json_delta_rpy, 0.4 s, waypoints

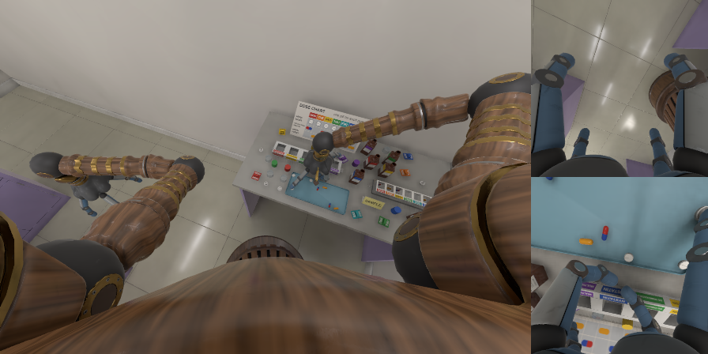R 510 -296 30, 8 -16 -98, 88 47 0, 15, tips 0 -17 163, 147 1 156, 0 18 163, -146 0 158. L 437 652 71, 0 0 -100, 69 -73 0, 195, tips 0 110 179, 110 0 179, 0 -110 179, -110 0 179. Camera 100 -5 842, 44 -4 -90, -8 -100 0

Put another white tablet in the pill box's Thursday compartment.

{"right": {"position": {"x": -18.4, "y": -19.3, "z": 0.6}, "rotation": {"roll": -0.4, "pitch": -0.2, "yaw": 0.1}, "thumb": {"thumb_x": 0.0, "thumb_y": -0.1, "thumb_z": 0.0}, "index": {"index_x": -3.0, "index_y": -0.6, "index_z": 1.4}, "middle": {"middle_x": 0.0, "middle_y": 0.6, "middle_z": 0.0}, "ring": {"ring_x": -0.1, "ring_y": 0.0, "ring_z": -0.1}}, "left": {"position": {"x": -0.1, "y": -0.3, "z": 0.4}, "rotation": {"roll": 0.1, "pitch": 0.0, "yaw": 0.0}}}
